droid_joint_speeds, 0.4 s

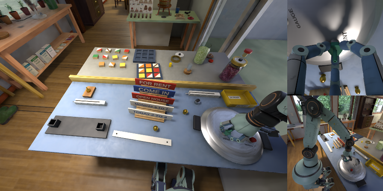R joints 23 2 126 7 42 -165, 314 -133 81, 0 0 -100, -74 68 0, 21, tips 0 -19 146, 16 8 146, -16 9 145. Torso joints 144. Base. Head 15 54. Camera 55 229 604, 57 15 -81, 26 -97 0

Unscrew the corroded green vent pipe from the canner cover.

[0.00, 0.00, 0.00, 0.00, 0.00, 0.08, 0.82, 0.000, -0.035, 0.013, 0.041, 0.027, 0.021, -0.040, 0.021, 0.018, 0.000, 0.000, 0.000, 0.000, 0.00, 0.00]
